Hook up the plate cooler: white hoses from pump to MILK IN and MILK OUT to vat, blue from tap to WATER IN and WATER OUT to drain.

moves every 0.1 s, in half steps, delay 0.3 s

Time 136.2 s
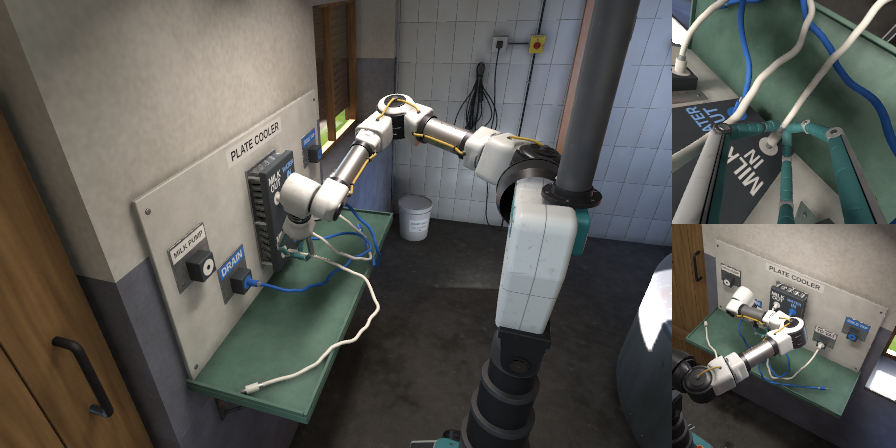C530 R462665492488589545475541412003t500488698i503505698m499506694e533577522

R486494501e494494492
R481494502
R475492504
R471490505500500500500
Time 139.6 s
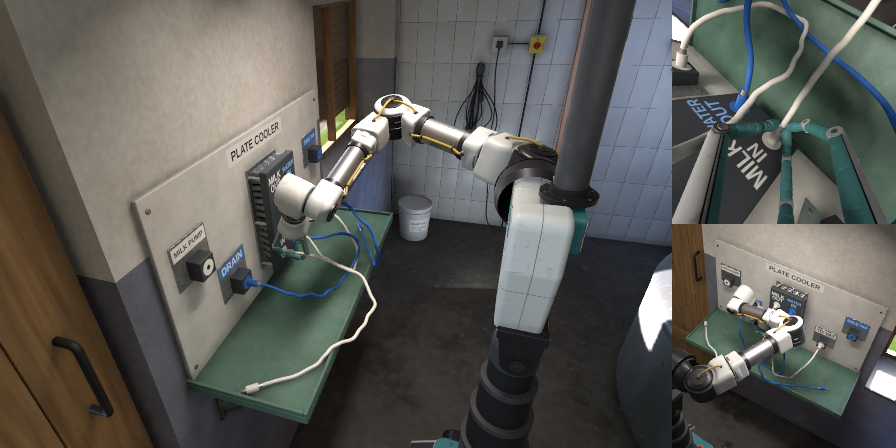C530 R459665492488588546474541413007t500484698i506505698m496506695e531577521

R516448465t500496500e500464490
R519424443499496498500t500498500i498499500e495456484
R518412421497492500500t500499500e492448476
R505414391491484502500t500499500
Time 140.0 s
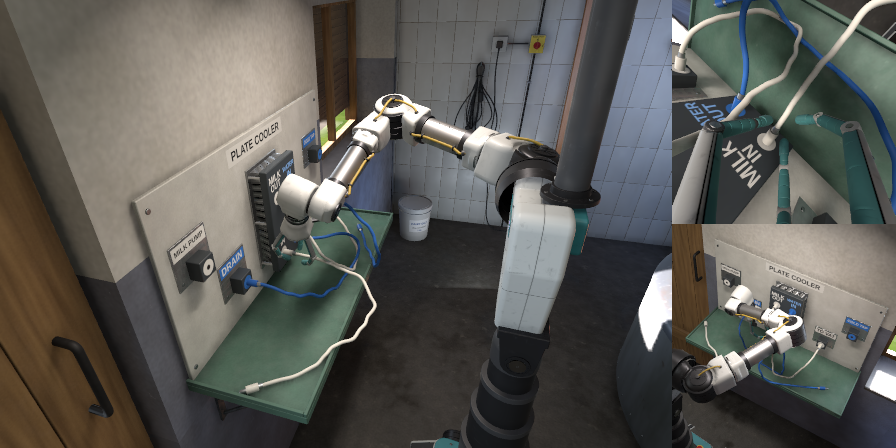C530 R462663489488589545474541413039t500473700i523513699m479512700e532575521

R491430369487478502500
R479450356482472503500t500498500
R475474348480468503500t500501500
R474498349479468506500e459512453
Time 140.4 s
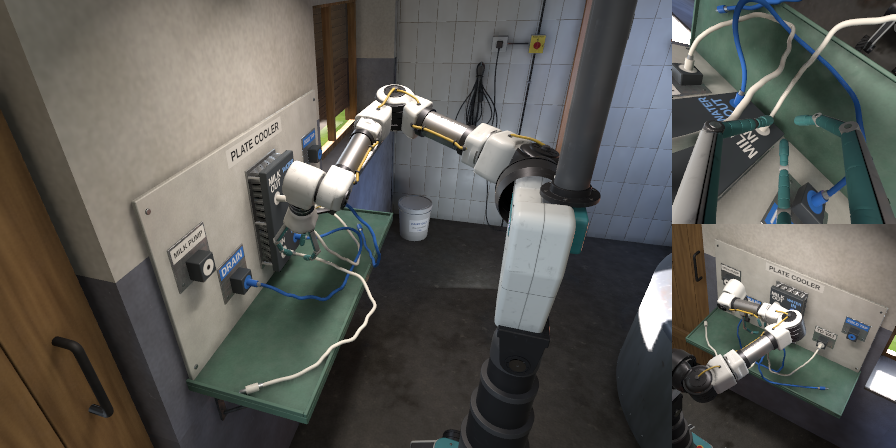C530 R464652476484590541477537410036t500475700i521512700m479512699e530568516

R472514350479468508500t500502500e458520451
R470530354479470508500e459532456
R470544357477470510500t500501500e460546457
R471552362477470510500e462552456
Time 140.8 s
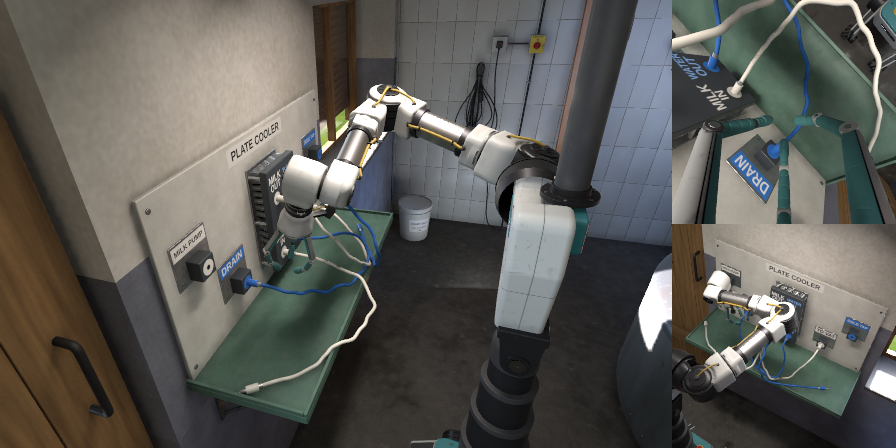C530 R458648447474593525495525403037t500475700i521512700m479512699e522569507

R470560365479470508500
R469562366479472508500
R471570372479472508500
R472580393483476508500
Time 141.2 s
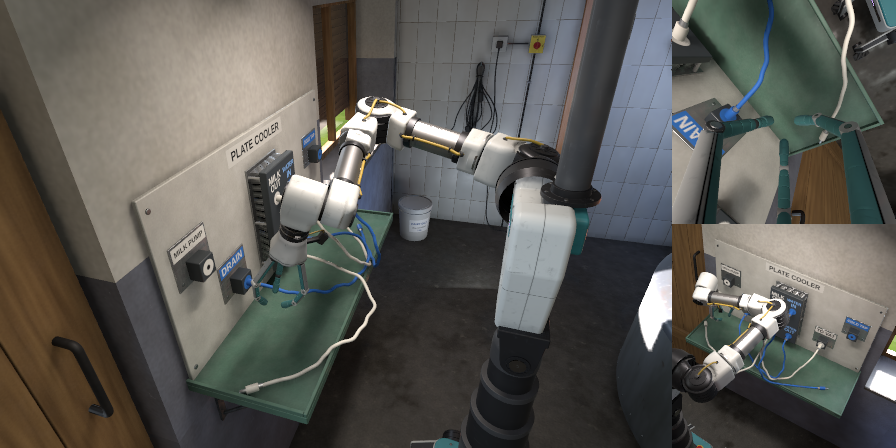C530 R453656425467594510509514401036t500476700i521512700m479512699e515576498

R478588421488482507500
R484584452491490504500
R492572476
R497544492
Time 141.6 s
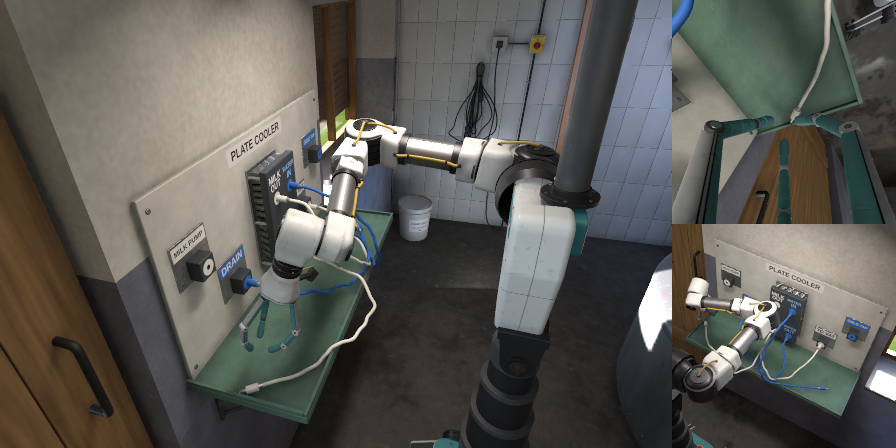C530 R447668404463593495524504403036t500476700i521512700m479512699e509589490

hold
hold
hold
Rt500495500i490494500m508495500
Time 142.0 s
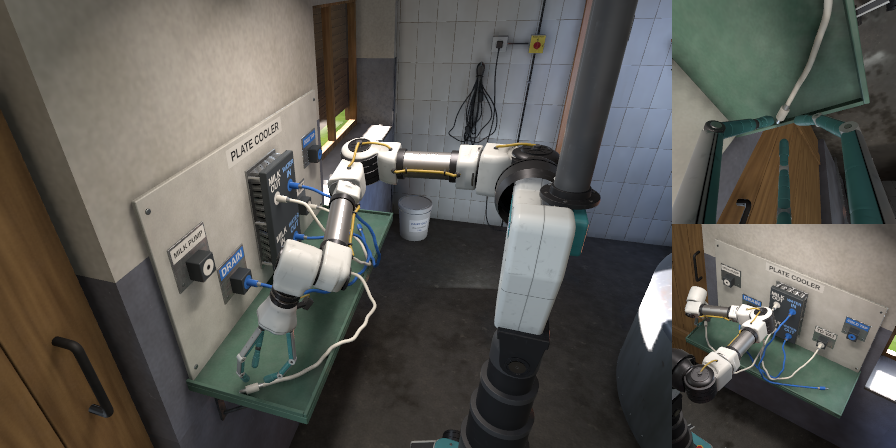C530 R445680400462592491527501404036t500476700i521512700m479512699e509596489

Ri487492500
R500498497i486492500
hold
hold
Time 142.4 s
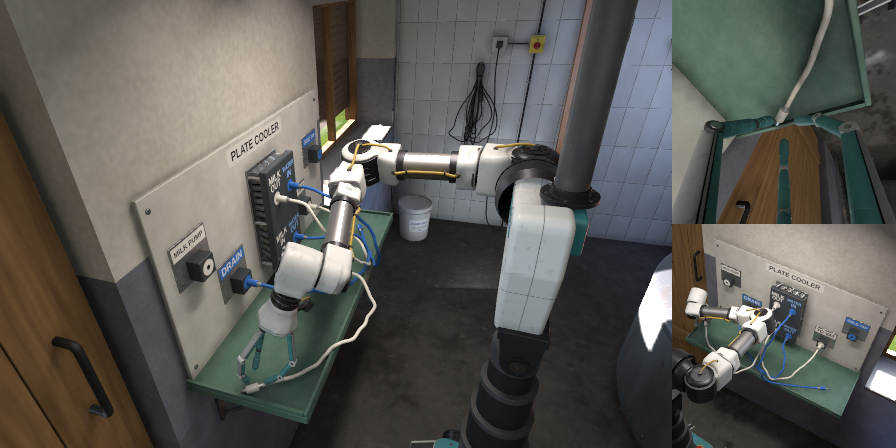C530 R445680400462592491527501404031t500473700i517510700m482510699e509596489

hold
hold
hold
hold
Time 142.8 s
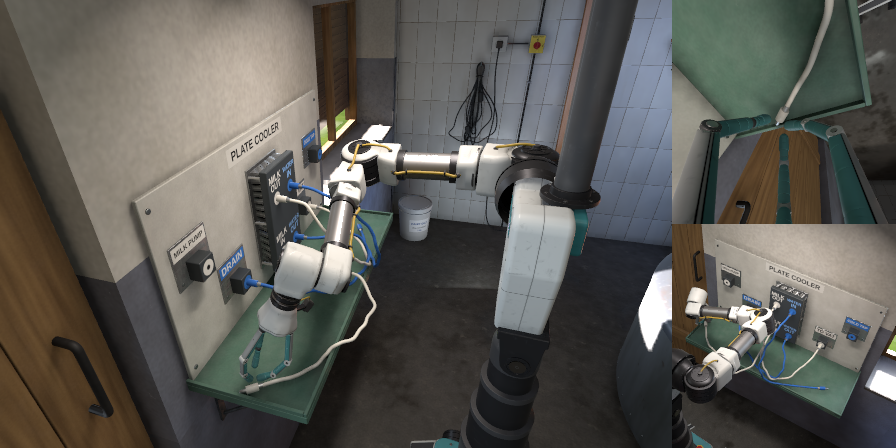C530 R445680400462592491527501404021t500471700i506503700m487508699e509596489

R488516491501498502500
R476530485500496503500e494516482
R475540484500496503500
R482536489500496503500
R492530499
R495524506
R502522509
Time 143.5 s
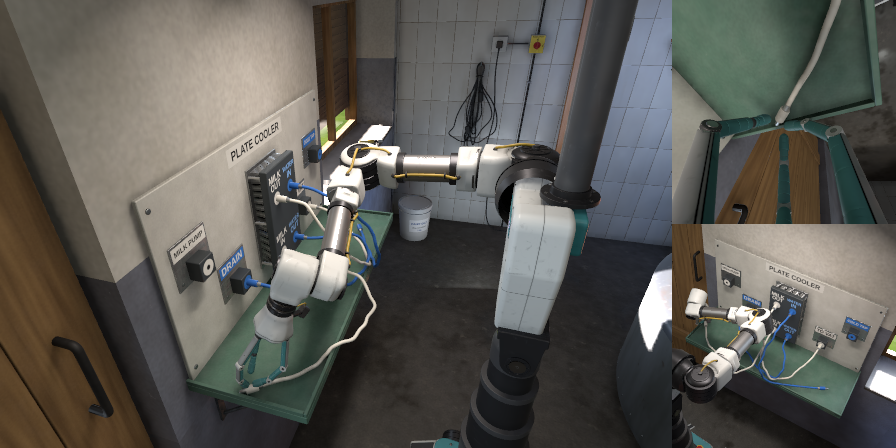C530 R442685398461592490528501404021t500471700i506503700m487508699e508599486

R506520508
R515514506i500499500
R520508507
R526506508
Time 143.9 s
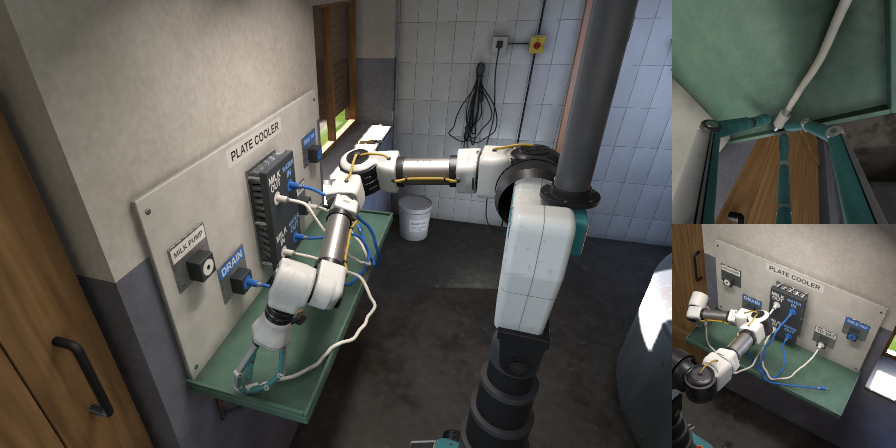C530 R441689399461591489529502404021t500471700i505504700m487508699e509601487

R529506508m506500500
Rm502500500
Ri501500500
Ri501501500m499500500
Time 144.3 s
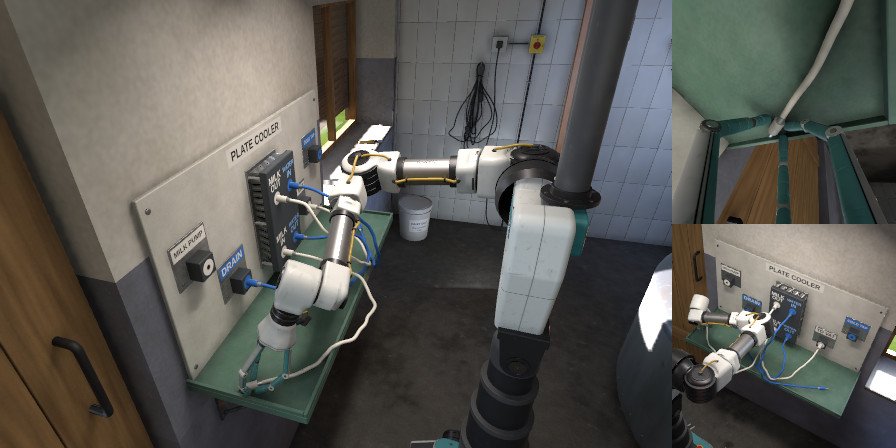C530 R445691401461591489529501404021t500471700i505503700m487508699e510602489

hold
Ri502501500m499500500
Ri502501501
Ri503500501
Rt500516500i501500501
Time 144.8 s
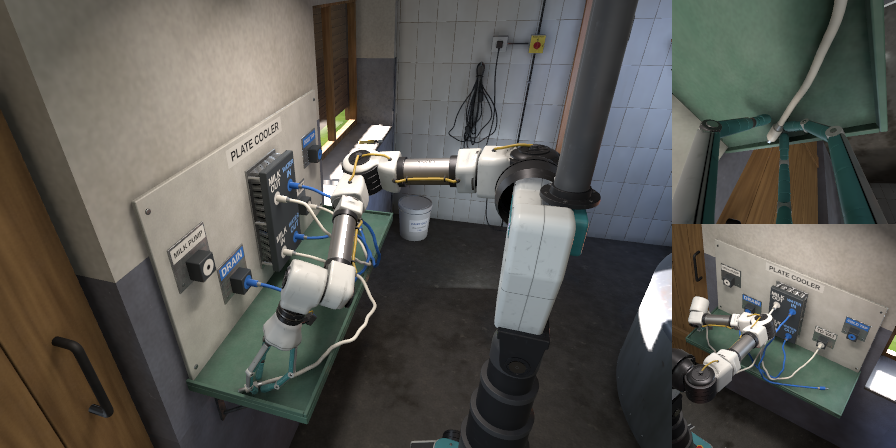C530 R446691401461591490529502404021t500471700i505504699m487508700e510602490

hold
hold
Rt500507499i501499501
Rt500509498i501497501
Rt500511497i501496500m500499500
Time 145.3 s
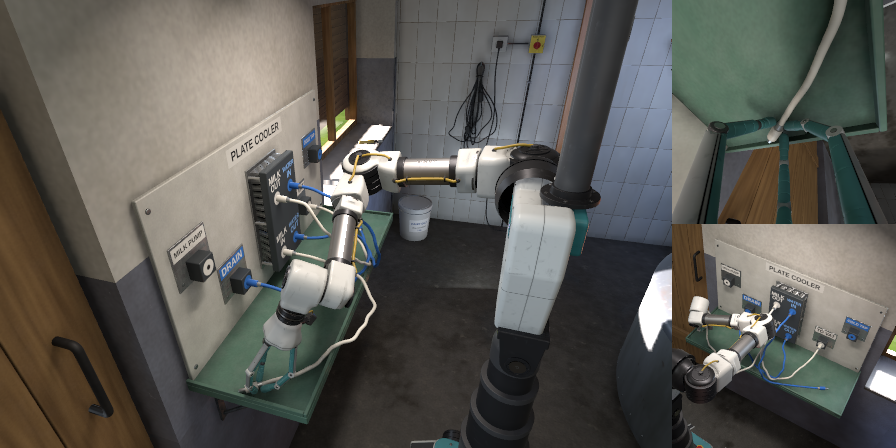C530 R446691401461591490529502404013t500483700i505504700m487508700e510602490

Rt500513497i502495500m500498500
Rt500515495i502493499
Rt500515494i502491498m501496499
Rt500516494i503488498m501495499
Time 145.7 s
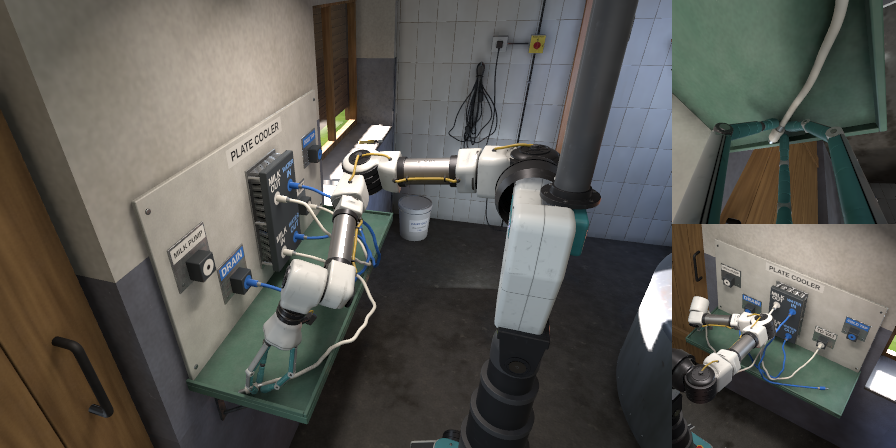C530 R446691401461591490529502404013t500485700i505505700m486509700e510602490

hold
R502498499
hold
hold
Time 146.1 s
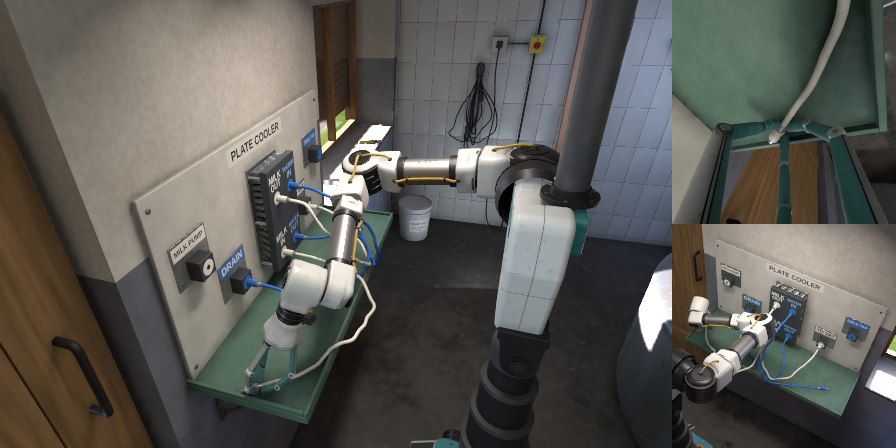C530 R446691401461591489529502404012t500487700i505506699m486509700e510602490

hold
Rt500501500i502498501m500499500
Rt500517493i481486490m521487490
Rt500534484i463475476m540476477
Rt500545476i451468463m551469466
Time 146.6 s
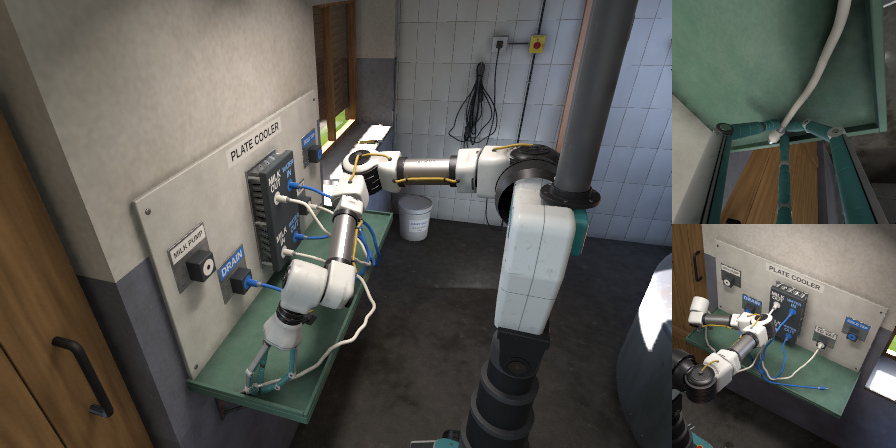C530 R446691401461591489529502404013t500486700i505506699m486509700e510602490

Rm541471471
Rt500536482i460474472m531477480
Rt500531486i465477478m525480485
hold
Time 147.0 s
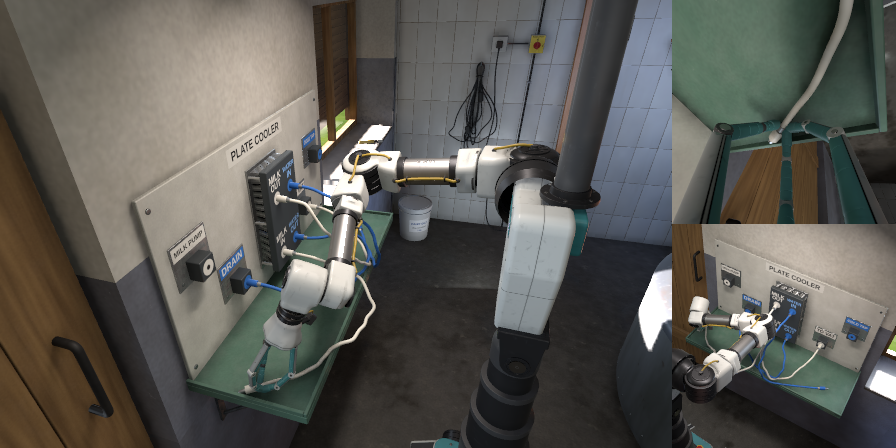C530 R446691401461591490529502404003t500488699i504505698m499506694e510602490

hold
R508478494
R511452492
R516420491499506498500
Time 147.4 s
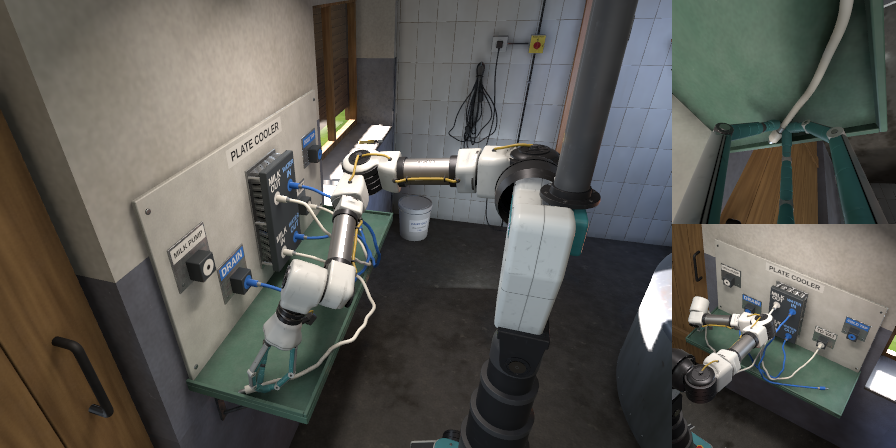C530 R446691401461591490529502404004t500488699i504506699m498506695e510602490

R517396492499512496500e498436504
R514378499498524494500e498424501
R510364507498532491500t500536483i460474473m530477481
R509356516496538491500t500539481i456471469m535475477
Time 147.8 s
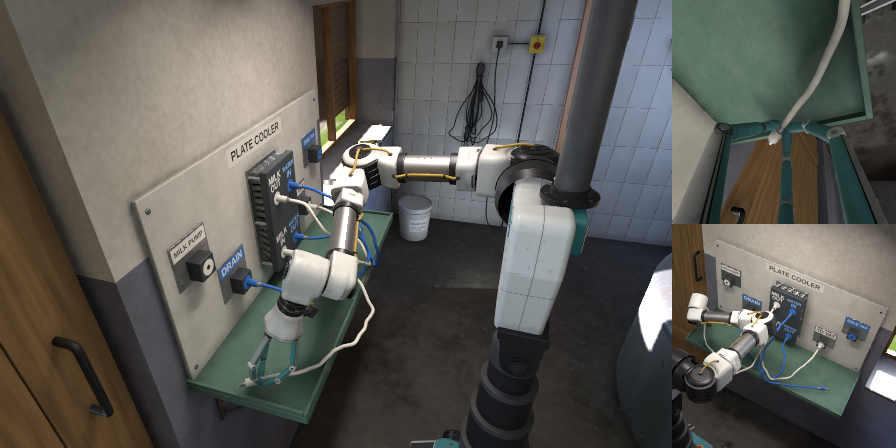C530 R448680400461592490527501404004t500488699i504506699m498506695e510596491

R510354523494536489500t500543477i452469463m539472472
R511356534492534493500i452469464
R511360542491532494500m538473473e526426531
R506366551490530497500
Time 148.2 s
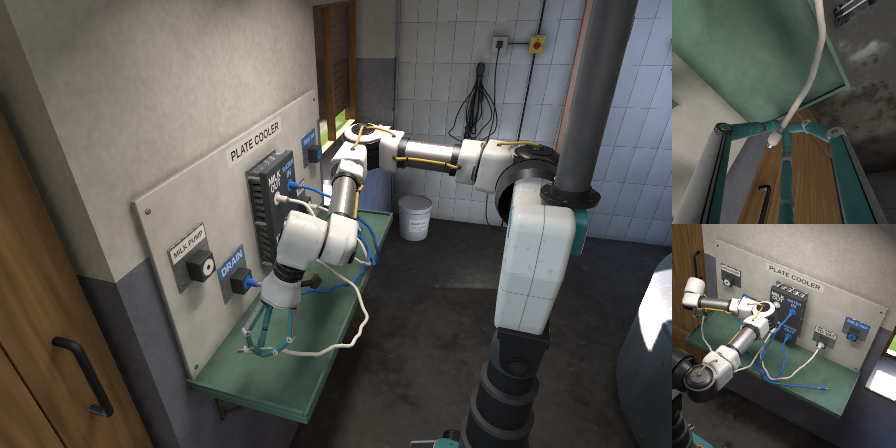C530 R450657403464593495507497400003t500488699i504506698m499506694e510583491

R494374555492526499500
R474400555493524500500
R455430549496522501500
R448462537497518500500
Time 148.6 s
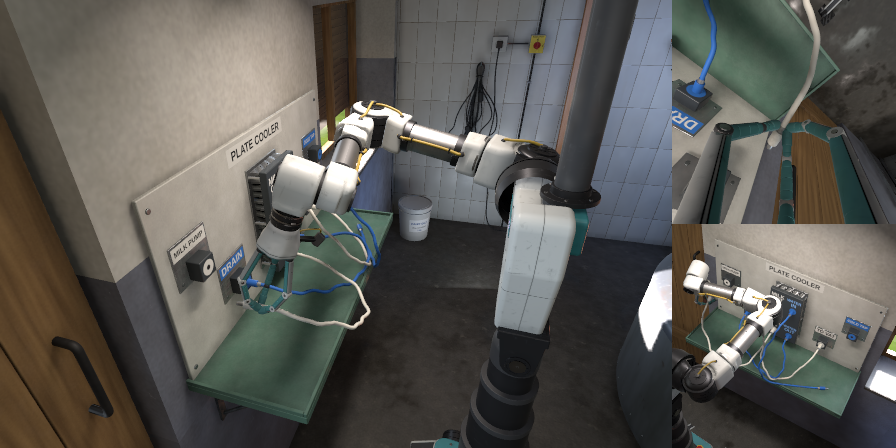C530 R451634411465594496489491401003t500488698i504506698m499506694e515571497

R452484526500512500500
R470496513
hold
hold
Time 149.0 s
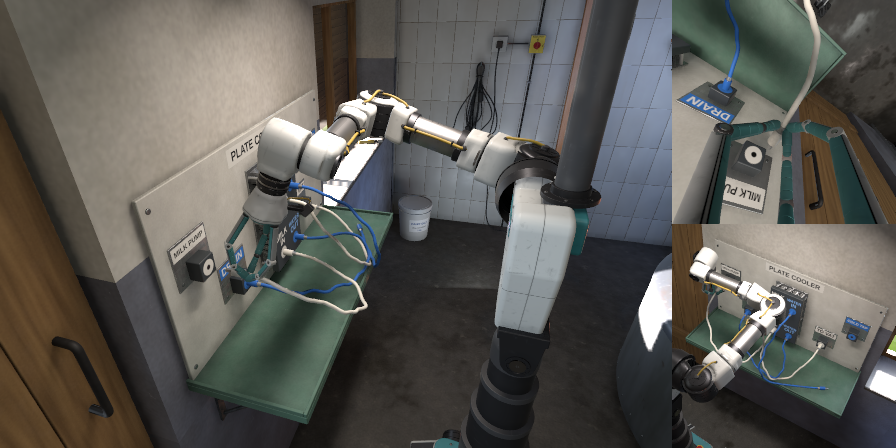C530 R442625420465594497478489403003t500488698i504506698m499506694e517568498

hold
R502498496
hold
hold
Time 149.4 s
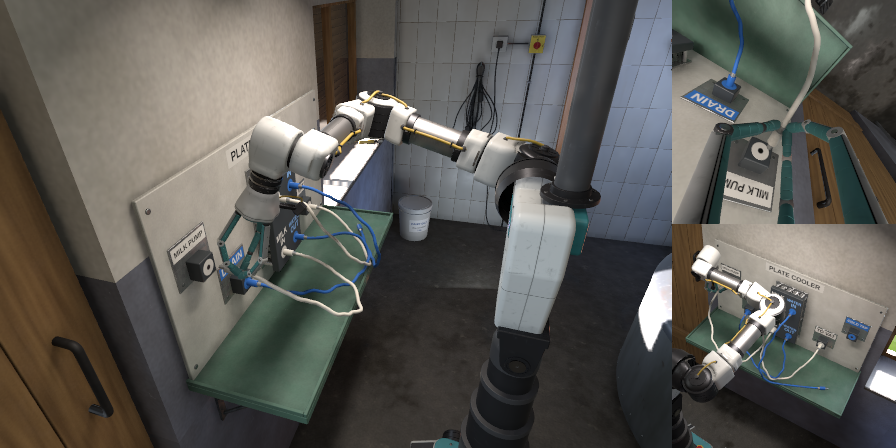C530 R441626420464593498478489403003t500488698i504506698m499506694e516568498

R494498499498504494500
R486496501496506488500
R480496503494510482500
R477498502494510479500
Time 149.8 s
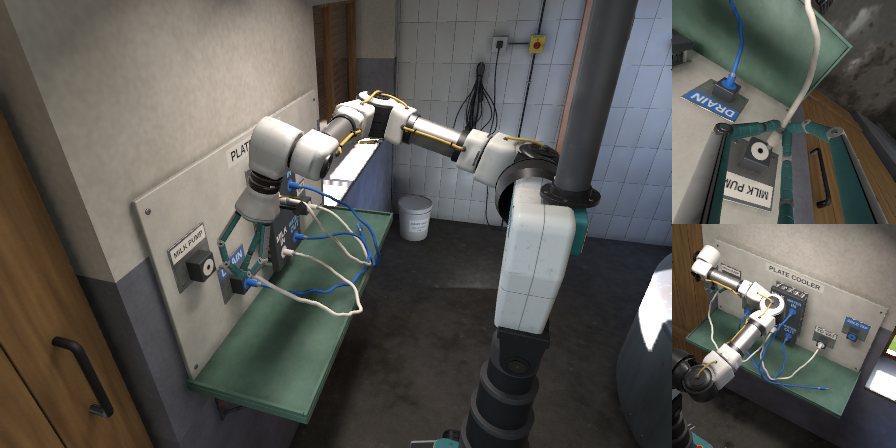C530 R441626420466594498477489403003t500488698i504506698m500506694e516568498

R480498503496510481500
R484498502496506485500
R491498502498504491500
hold
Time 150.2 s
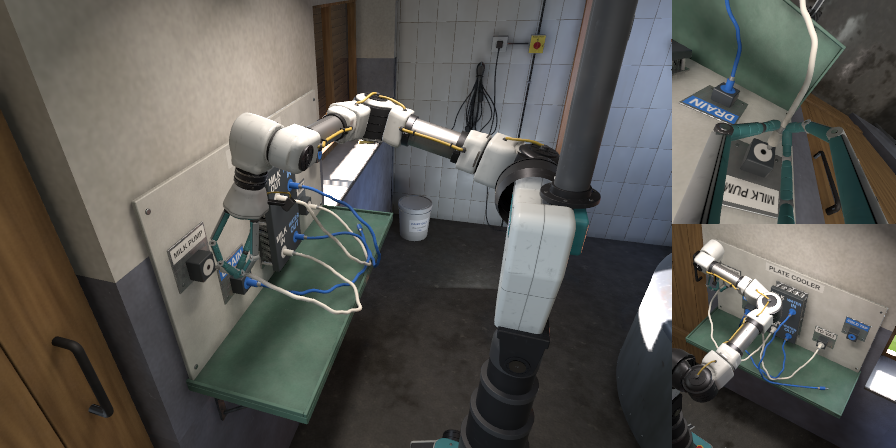C530 R438626421475597496471489405003t500488698i504506698m500506694e514569493

hold
R502496496
hold
hold
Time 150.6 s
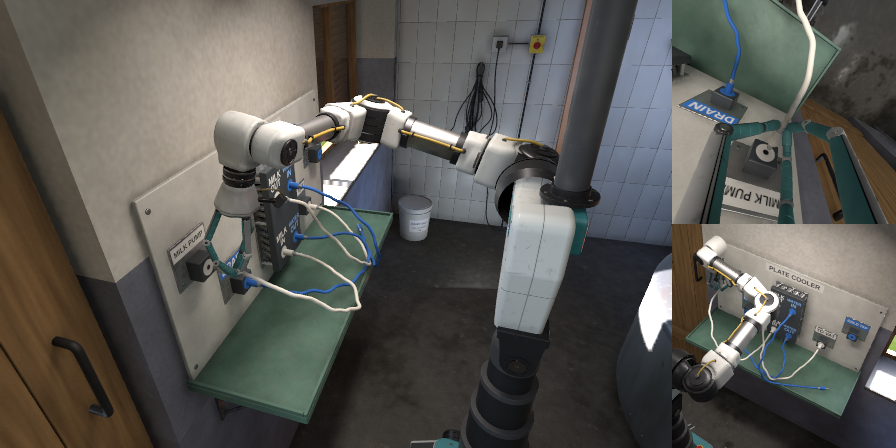C530 R437626421479598495469489406003t500488698i504506698m500506694e513569492

R490498500498500497500
R481498504498500494500e494500485
R474498505e493498480
R476498505
R484498502
hold
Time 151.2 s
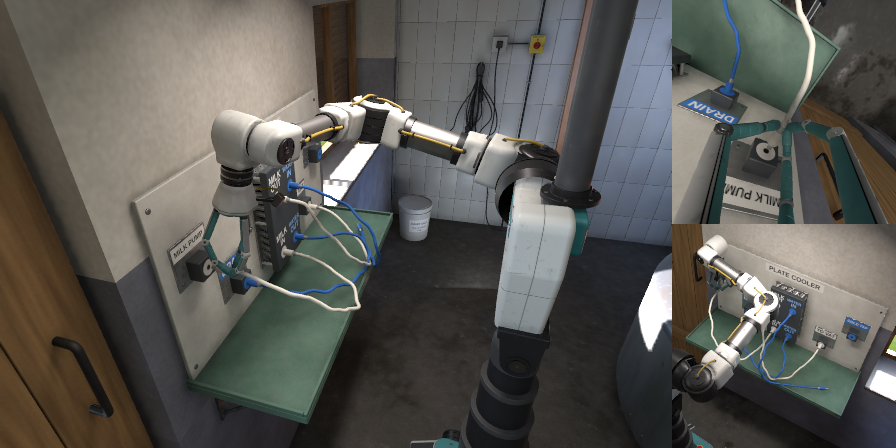C530 R434626422481598494468489406003t500488698i504506698m500506694e512569490

hold
hold
hold
R491498502
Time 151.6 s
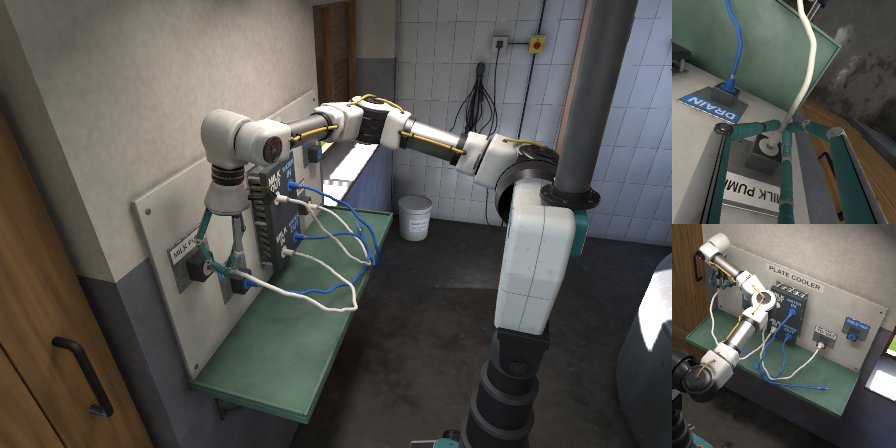C530 R433626422482598494469489406003t500488698i504506698m500506694e512569489

R485498504
R481498504
R478498507
R478498507
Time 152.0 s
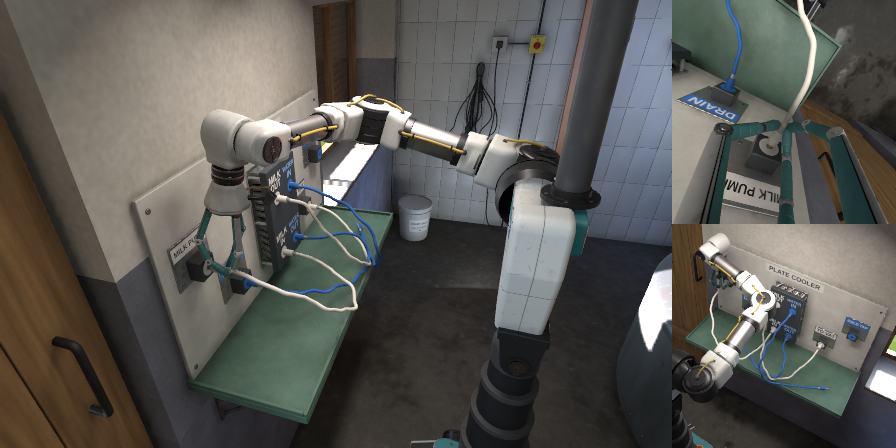C530 R432626423482598494469489406003t500488698i504506698m500506694e512569488

R473498508
R470500510
R466500511
hold
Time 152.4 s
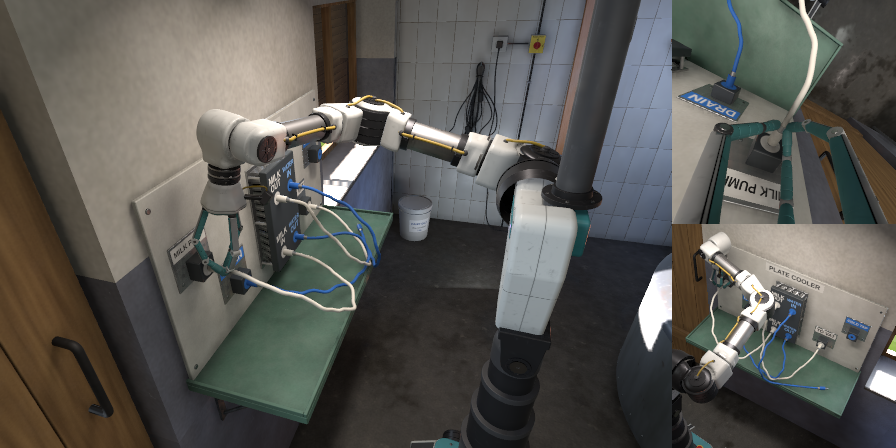C530 R431626423482598494469489406004t500488698i504505698m500506694e511569487

hold
hold
R488496504
R497496500
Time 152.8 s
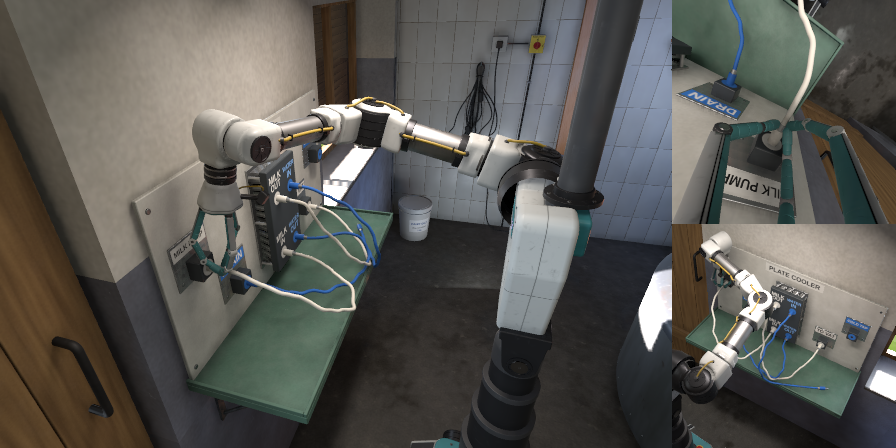C530 R429626423483598494469489406004t500487699i506504699m502505694e510570485

R505494496
R511494494
R511494494
hold
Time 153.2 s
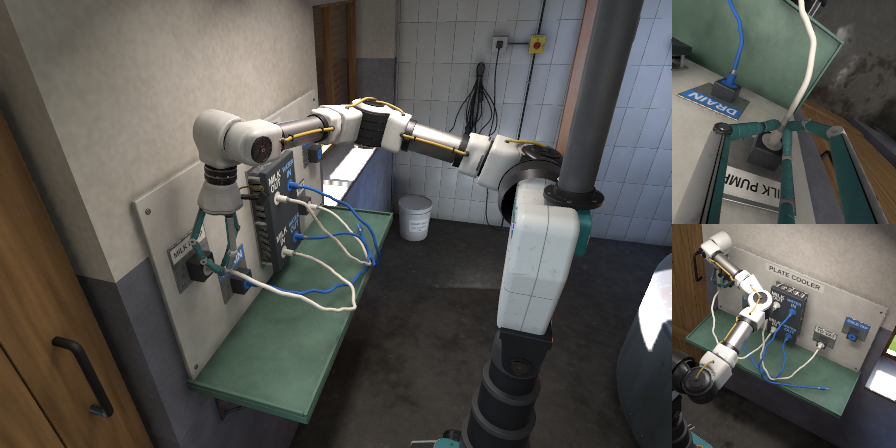C530 R430626423482598494468489406004t500487699i506504699m501505694e511570486

R508494494500500500500
hold
hold
R507494492t500543478i451470464m536474474
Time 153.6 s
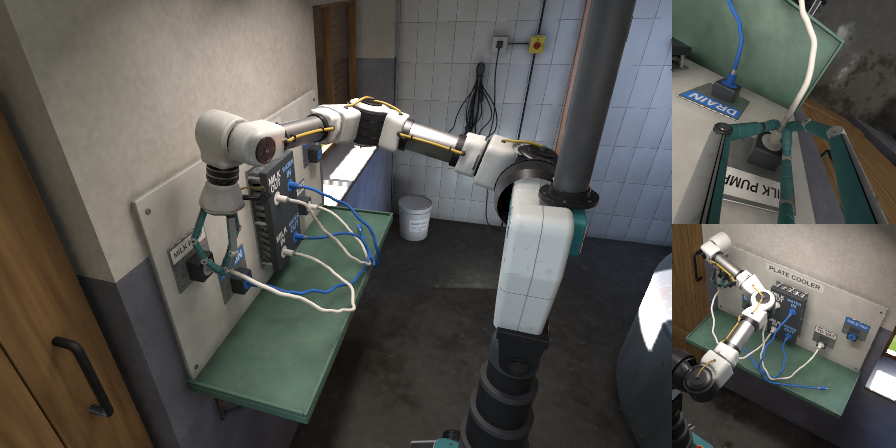C530 R430626423481598495468489406003t500487698i505504699m501505694e511569488

Rt500531486i464478477m524481485
R509494488t500508496i492494494m499495499
R511494484t500491500i513506500m481506505
R515488484t500488501i517508501m479507505
R518478487t500488502i519509502
R520464493t500494501i509505501m492504502
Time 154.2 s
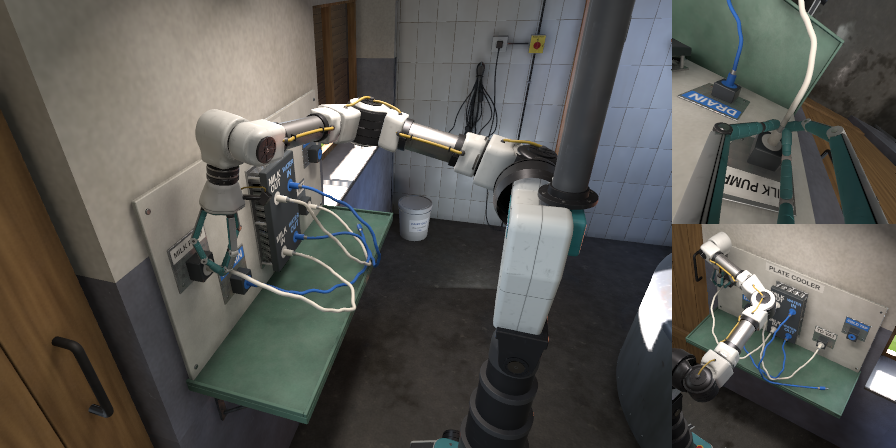C530 R430626423481598494468489406007t500484698i506505698m497505695e511569488

R524446499t500499500i501501500e512466506
R538424511500502500500t500502500i498499500
R554414529503508500500t500502500
R568432564504516499500
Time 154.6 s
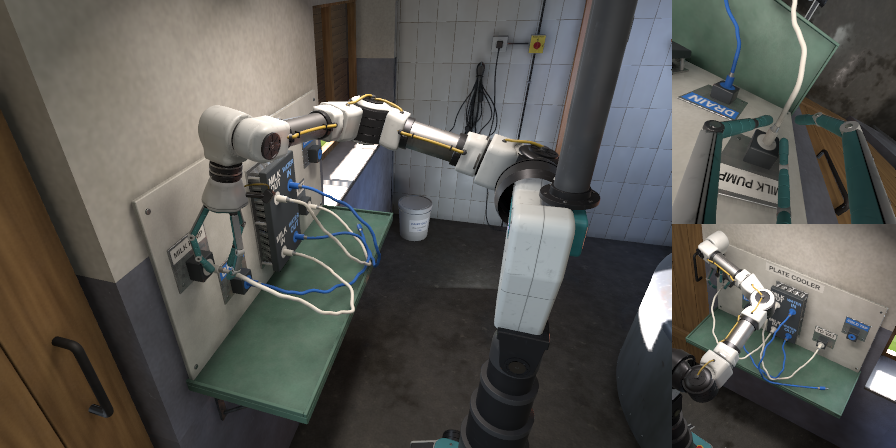C530 R433621421482598494468489406039t500474700i523513699m479512700e512566488

R577458595506522501500
R580482620507526500500e567490605
R582496629508530501500e575492606
R582500631508530501500e580492600
